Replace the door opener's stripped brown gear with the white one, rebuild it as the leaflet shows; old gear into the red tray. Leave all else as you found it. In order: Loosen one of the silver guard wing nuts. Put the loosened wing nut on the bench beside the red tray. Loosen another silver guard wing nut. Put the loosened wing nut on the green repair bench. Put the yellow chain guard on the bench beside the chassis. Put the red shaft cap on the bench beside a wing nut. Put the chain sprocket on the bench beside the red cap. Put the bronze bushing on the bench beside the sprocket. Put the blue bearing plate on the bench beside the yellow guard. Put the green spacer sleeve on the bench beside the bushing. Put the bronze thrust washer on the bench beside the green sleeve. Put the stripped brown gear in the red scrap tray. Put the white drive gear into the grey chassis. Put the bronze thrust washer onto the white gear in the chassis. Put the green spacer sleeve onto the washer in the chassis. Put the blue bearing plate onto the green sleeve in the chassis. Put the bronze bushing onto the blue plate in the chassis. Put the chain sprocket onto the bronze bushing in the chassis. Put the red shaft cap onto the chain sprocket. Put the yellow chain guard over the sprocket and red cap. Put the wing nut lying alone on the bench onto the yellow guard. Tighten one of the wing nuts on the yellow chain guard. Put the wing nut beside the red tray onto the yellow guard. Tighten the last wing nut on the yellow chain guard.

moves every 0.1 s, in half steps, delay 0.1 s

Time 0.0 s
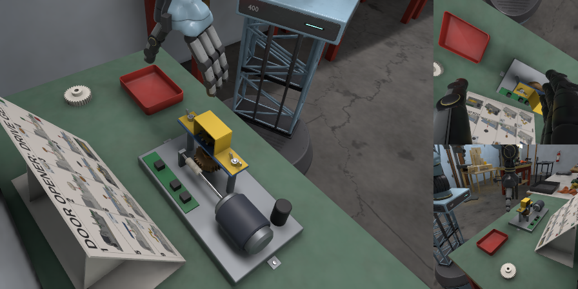C548 R489613412500600500589500454152t500408676i530590678m500590678r470590678e522475498

hold
Ri500503499r500503499
Ri500513494r500513494
Ri500520490r500520490
Ri500527483r500527483
Ri500521485r500521485
Ri500513490r500513490
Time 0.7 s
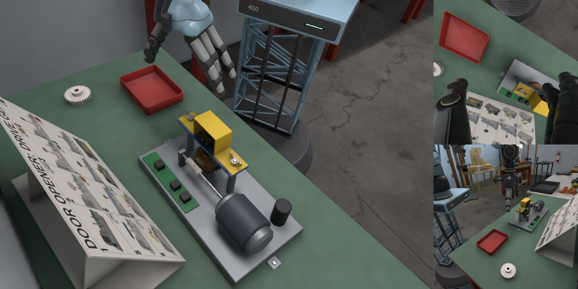C548 R489613412500600500589500454152t500407676i530615665m500590678r470615665e522475498

Ri500507494r500507494
hold
hold
R503502497500492502500t500504500m500497500
R509504494499482506500t500507500i500502498m500493500r500502498
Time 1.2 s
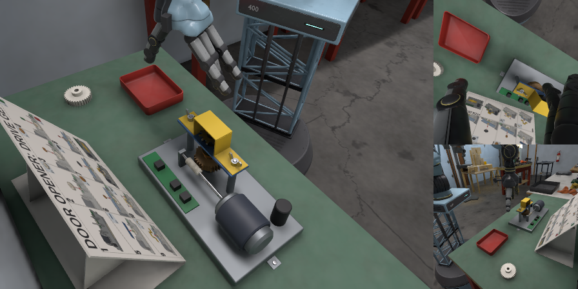C548 R489613412500600500589500454152t500408676i530622659m500590678r470622659e522475498

R514506490498474509500t500510500m500490500
R516504490498472511500t500510499m500490499
R514506490500472510500t500509499m500490499
R514506490500472508500t500508500m500490500
R516506490498472509500t500507500m500490500
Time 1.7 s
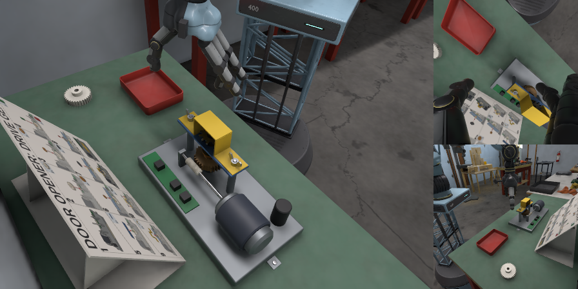C548 R492614409492600499597507476129t500422676i530622660m500574678r470622660e524474497

R517506492498472509500t500506500m500490500
R517506492498472511500t500507500m500489500
R512506491498472511500t500508500m500489500
R512506491498472511500t500508499m500489500
R513506493498472509500t500508499m500489500
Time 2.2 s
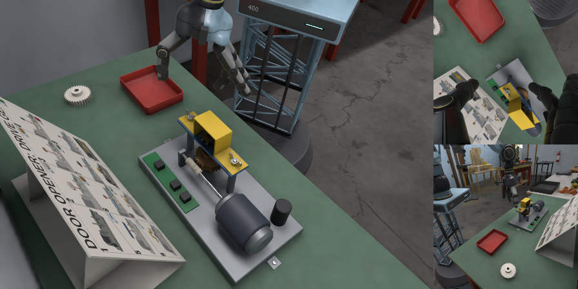C548 R495616407485599495599515501102t500432676i530622660m500557678r470622660e527474497

R513506493500470508500t500508500m500495500
R511504493498472509500t500509500m500495500
R513504493498472509500t500510500m500496500
R513504493498472511500t500510500
R511504493498472511500t500498500
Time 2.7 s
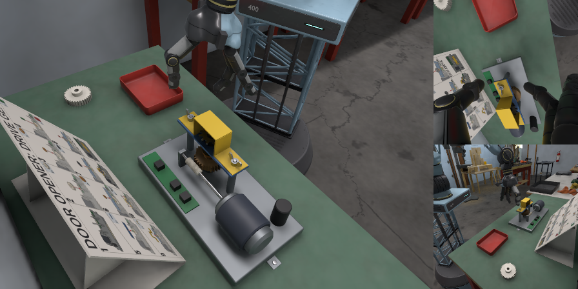C548 R499617405479597489594523525080t500445676i530622660m500548678r470622660e529473496

R511506493498472509500t500506500i500501499m500486499r500501499
R511506495500472508500t500502500i500503497m500499500r500503497
R509504494500472510500t500505500m500503500
R509504494498472511500t500506499i500503497m500496499r500503497
R509506496498472509500t500514498i500499500m500481496r500499500
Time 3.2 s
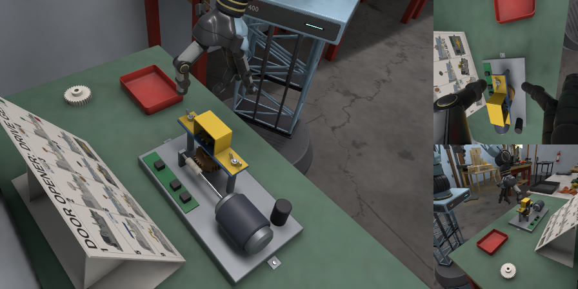C548 R501619402474595483582531548072t500449676i530621661m500544678r470621660e531473496

R511508493499478506500t500501500i500504496m500501500r500504496
R516510488i500505496m500510502r500505496
R519512485i500509492r500509492
R516512488i500505496r500505496
R508510492i500504496r500504496
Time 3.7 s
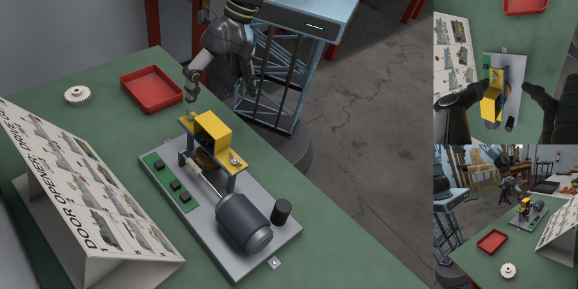C548 R505621400473594480574534557069t500452676i530622659m500545678r470622659e532473494

R505508495i500502498r500502498
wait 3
R500500500
hold
hold
R498502499
R492510492
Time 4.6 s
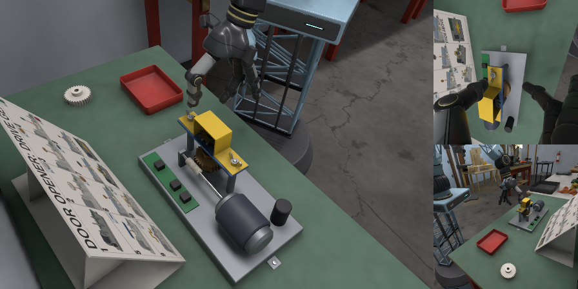C548 R505623399473594480575534557071t500452676i530625657m500546678r470625657e531474492

R484520485498498500500
R481530480
R481536480
R486540485
R494538493
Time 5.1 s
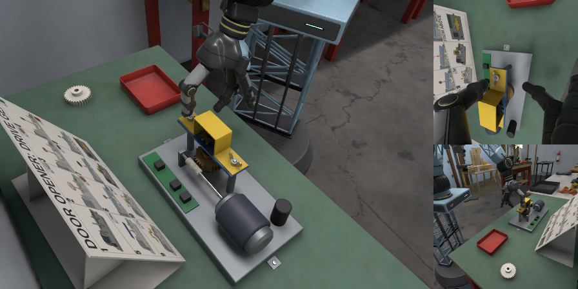C548 R502628395473594479574534558071t500452676i530625657m500546678r470625657e527477487

R507524496
R517508496
R524500498
R525498502
R523498509
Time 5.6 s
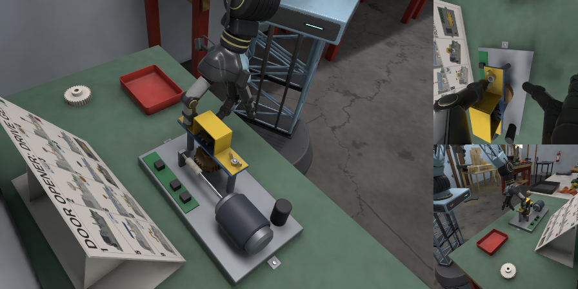C548 R504634394473594479574535558071t500452676i530625657m500546678r470625657e527479482

R523500511
R520500516
R517500520t500502500
R511500530t500503500
R505500536
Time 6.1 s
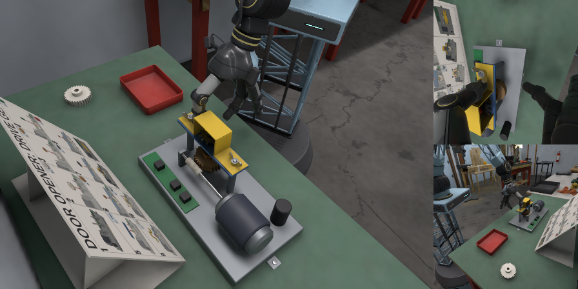C548 R509633397473594479574535558073t500449676i530625657m500546678r470625657e530478483

R493498537
R479498532t500503500
R468500522
R461500510
R460500495
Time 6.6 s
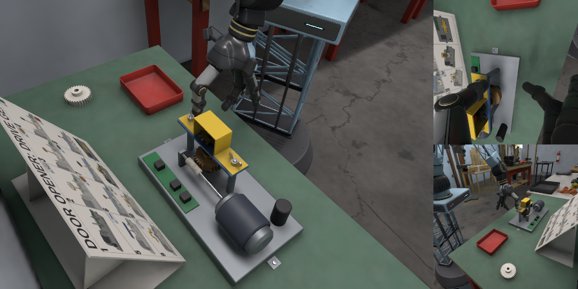C548 R507633404473594478574535558069t500453676i530625657m500546678r470625657e532475488

R463500482t500498500
R472500472
R483500463t500495500
R498500459t500494500
R511498462
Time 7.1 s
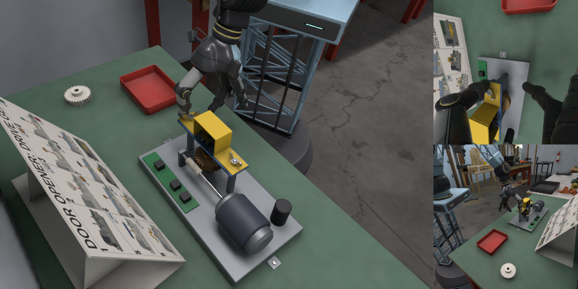C548 R499633400473594479574534558068t500455676i530625657m500546678r470625657e526478486

R526498471t500495501e494508485
R535498481e503504489
R540500494
R541500508t500501500
R534500522
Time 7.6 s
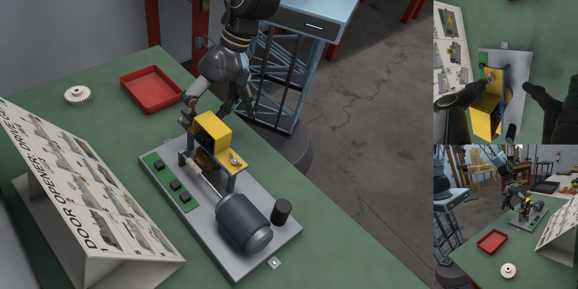C548 R504633394473594479574535557075t500447676i530625657m500546678r470625657e526479482

R525500533t500504500
R511500538t500504499
R499500537t500505499
R481500533t500505499
R472500528
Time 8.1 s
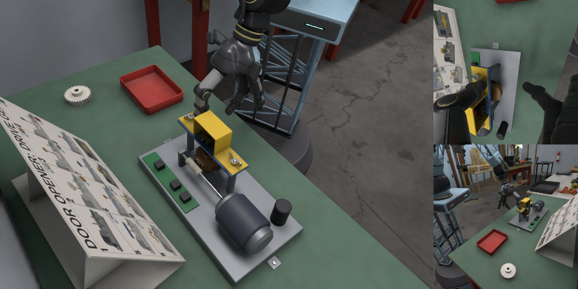C548 R510633401473594478574535558073t500449676i530625657m500546678r470625657e531476486

R465500515t500503500
R462498503t500501500
R472500496t500499500
hold
Rt500496501
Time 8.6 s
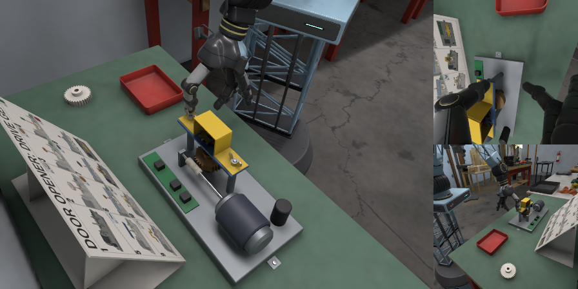C548 R502633405473594479574535558067t500455675i530625657m500546678r470625657e529476489

Rt500495501
R497500497t500495501
R488500486t500495501
R479498474t500494501
R481500465t500494500
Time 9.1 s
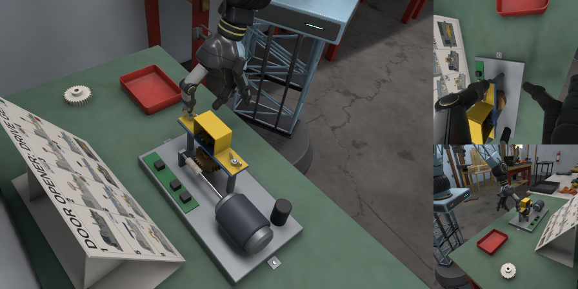C548 R501633404473594479574535558069t500454676i530625657m500546678r470625657e528476488

R492500461
R507498463t500496500
R519500469
R530500478t500499500
R537500491
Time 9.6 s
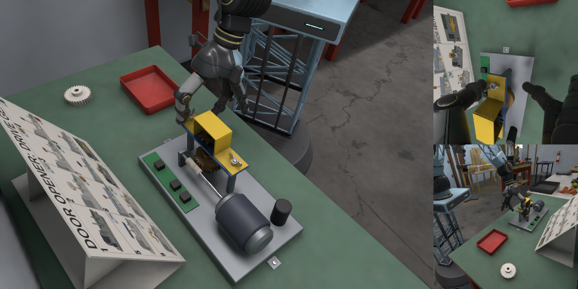C548 R500633395473594479574534557075t500448676i530625657m500546678r470625657e525479484

R539498507t500502500
R536498520t500503500
R528500528t500504500
R519500535t500505500
R503500538t500506500
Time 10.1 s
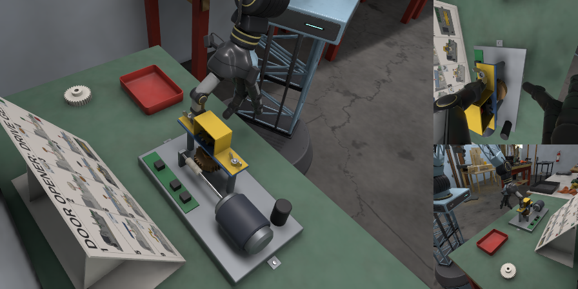C548 R509633397473594479574535558076t500447676i530625657m500546678r470625657e530477484

R489500538t500506499
R474500529t500505499
R465500519
R460498504
R459500492t500499500
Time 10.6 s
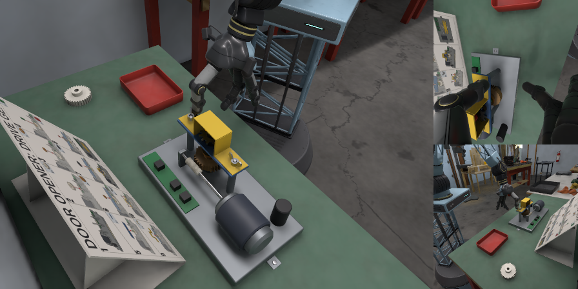C548 R506633405473594478574535558068t500454675i530625657m500546678r470625657e531475488

R466500478
R474500469t500496501
R489500462t500495501
R503500460t500494501
R518498465t500494501
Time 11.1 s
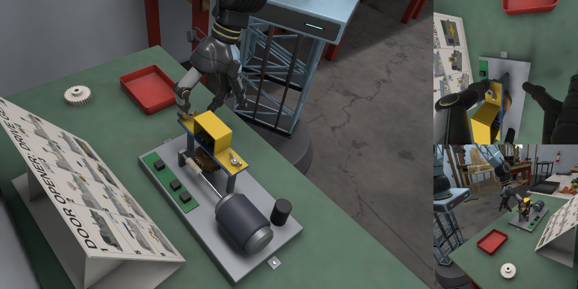C548 R498633400473594479574534557068t500455675i530625657m500546678r470625657e526478486

R530498472
R537498485t500497500
R541500498500498500500
R539500515t500501500
R531500527
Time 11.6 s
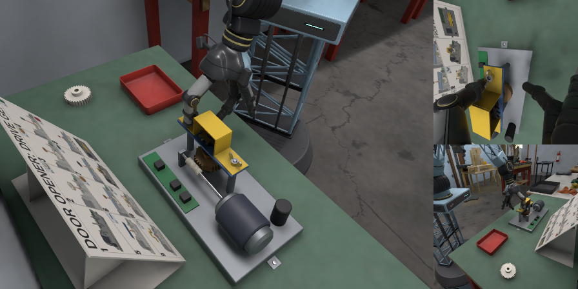C548 R505633394473594479574535557075t500447676i530625657m500546678r470625657e528479482

R521500534t500504500
R507500537t500505500
R493500537t500505500
R479500534t500505500
R468500522t500504499
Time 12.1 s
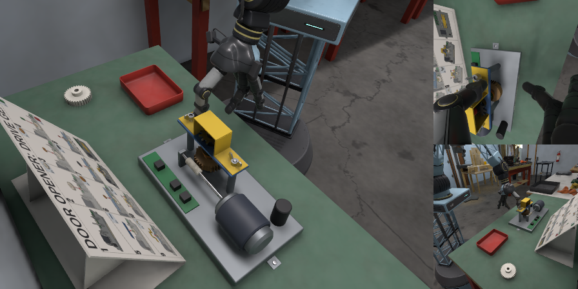C548 R509633402473594478573535558073t500450676i530625657m500546678r470625657e532476486

R461500510
R458500496
R463500484t500498500
R476500487
Rt500495501
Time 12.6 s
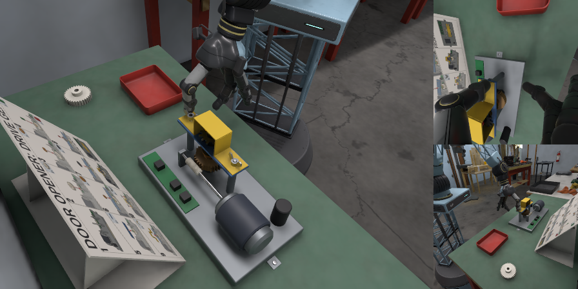C548 R501633404473594479574534558066t500456675i530625657m500546678r470625657e529476488

Rt500494501
hold
R499498496
R494498483t500495500
R492500469
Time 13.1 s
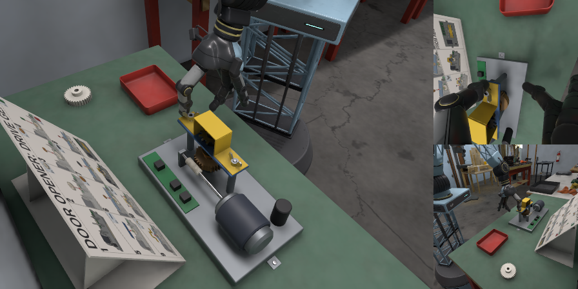C548 R500633403473594479574534558069t500453676i530625657m500546678r470625657e528476488

R499500461t500495500
R509498463
R518498473
R520500483
R517500492
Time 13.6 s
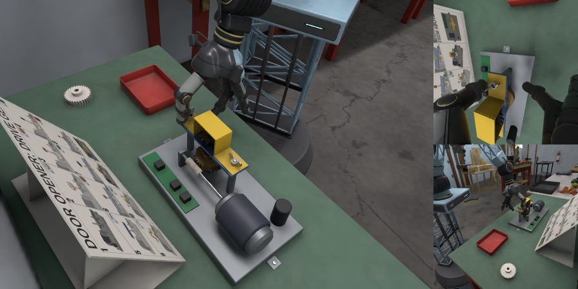C548 R500633395473594479574534558074t500448676i530625657m500546678r470625657e526479484

R511500495t500502501
R498500499
R488500501t500504500
R479500505e483502508
R475500508
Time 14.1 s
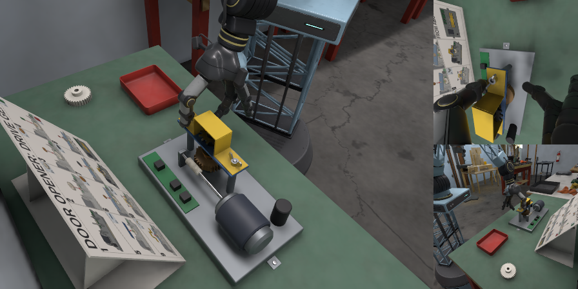C548 R502633394473594479574534558074t500449676i530625657m500546678r470625657e526479483

R477500508501502498500
R483500504503506495500t500502499m500499497
R487500499506508492500t500505494m500496492
R490500494508508490500t500508488m500493487
R492502492508508490500t500510484m500491485
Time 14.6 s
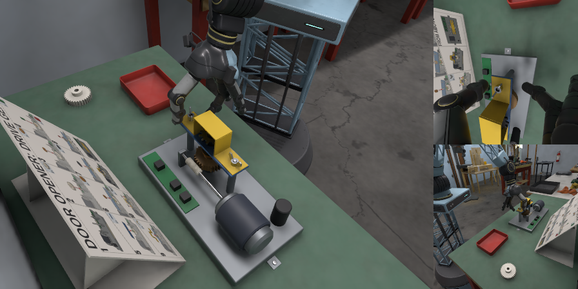C548 R497633395475595482577531556067t500453674i530625657m500543675r470625657e521480484

R493502489508510490500t500510487m500491490
R496502491508510490500t500508492m500491495
R494502491505510488500t500505497m500490499
R496502493505510488500t500503500m500489500
R497502495505510488500t500503501m500495500
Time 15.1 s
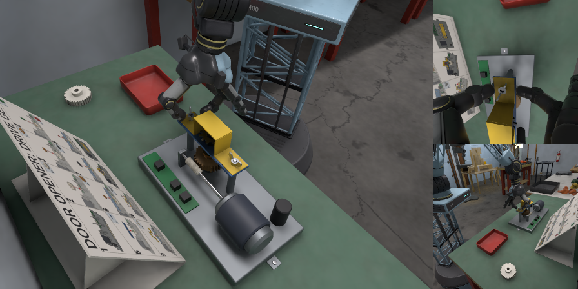C548 R495633393483598490584520551037t500468657i530625657m500528660r470625657e513485483

R497498495505508488500t500505501m500499499
R495496495505508488500t500506501
R495494495505510488500
R497494497505510488500t500503501
R498494499505510488500t500503500
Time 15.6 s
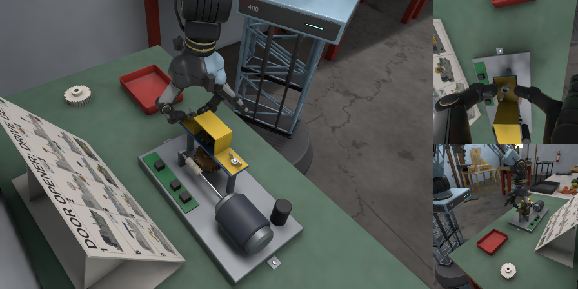C548 R495633392493600496589509545029t500474658i530625657m500526660r470625657e506488482

R496496499506510490500t500503500
R498496499504510493500t500503499
R500498498503508495500t500503499
R500498502501508498500t500502498i500498502m500493498r500498502
R502500501500508500500t500499500i500499500m500499500r500499500
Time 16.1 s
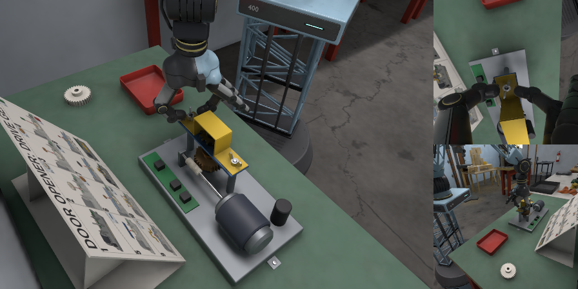C548 R494631391500600500593500537025t500477658i530625657m500526660r470625657e503491482

R502498501500508500500t500501501i500500499m500497501r500499500
R504498501500508500500t500499500i500501499m500499500r500501499
Rt500506497i500498502m500488495r500498502
Rt500501500i500501500m500499500r500501500
R500500500i500501500m500499500
